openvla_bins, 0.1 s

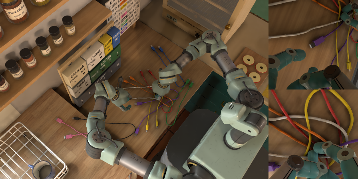R 124 26 1463, -15 38 91, 86 50 -7, 15, tips 0 28 100, 8 5 146, -8 4 146. L -23 64 1385, 48 25 84, 82 -47 -32, 33, tips 0 -28 102, 19 -12 146, -20 -11 146. Base. Camera 1333, 2 -45 -89

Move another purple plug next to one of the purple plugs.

128 128 128 128 128 128 28 128 128 128 128 128 128 128 128 128 128 128 131 127 132 131 60 128 128 128 128 128 128 128 128 128 128 128 128
